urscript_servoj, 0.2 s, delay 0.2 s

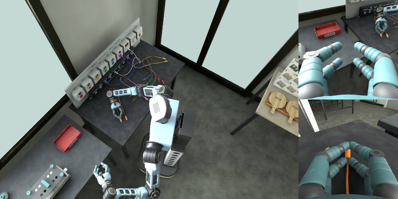R joints 44 21 -49 40 111 -105 -27, 426 -107 27, -55 77 -31, 81 58 0, 0, tips 19 -3 131, 19 7 131, -19 6 131, -19 -10 132. L joints -19 38 48 119 105 -85 41, 402 359 254, 59 -69 -42, -76 -65 0, 22, tips 19 19 131, 19 -19 131, -19 -19 131, -19 19 131. Torso joints 662. Base. Camera 64 518 1731, 8 -45 -89, -98 -22 3
servoj([0.7751, 0.3600, -0.8493, 0.7003, 1.9409, -1.8374, -0.4724]) # right
rq_move(255) # right
set_thumb([0.019, -0.003, 0.131]) # right
set_index([0.019, 0.007, 0.131]) # right
set_middle([-0.019, 0.006, 0.131]) # right
set_ring([-0.019, -0.010, 0.132]) # right
servoj([-0.3280, 0.6707, 0.8457, 2.0800, 1.8244, -1.4813, 0.7213]) # left
rq_move(205) # left
set_thumb([0.019, 0.019, 0.131]) # left
set_index([0.019, -0.019, 0.131]) # left
set_middle([-0.019, -0.019, 0.131]) # left
set_ring([-0.019, 0.019, 0.131]) # left
set_torso([0.662])
set_base([0.000, 0.000, 0.0000])

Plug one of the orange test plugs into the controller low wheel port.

servoj([0.7499, 0.4368, -0.8598, 0.8487, 2.0061, -1.7921, -0.3905]) # right
set_thumb([0.019, 0.018, 0.117]) # right
set_index([0.019, -0.026, 0.108]) # right
set_middle([-0.019, -0.025, 0.109]) # right
set_ring([-0.019, 0.025, 0.108]) # right
servoj([-0.3291, 0.6693, 0.8468, 2.0815, 1.8244, -1.4816, 0.7209]) # left
rq_move(204) # left
set_index([0.019, -0.020, 0.131]) # left
set_ring([-0.019, 0.020, 0.131]) # left
set_base([0.000, 0.000, -0.0001])
